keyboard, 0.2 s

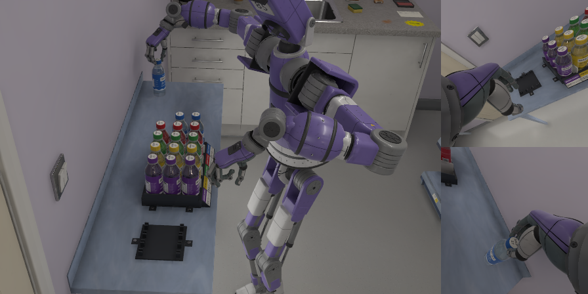R -251 911 1937, -1 100 -1, -79 -1 -62, 24, tips 15 27 124, 24 65 125, 6 66 125, -10 40 63. L 41 838 1025, 0 100 0, 100 0 5, 39, tips 15 -20 124, 24 -74 125, 6 -74 125, -10 -40 66. Base. Camera 1082, 1 58 82, 100 -3 0

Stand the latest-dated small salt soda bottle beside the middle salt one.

R> a4 r11 s11 q1 x15 index 0 -1 0 ring 0 0 -1
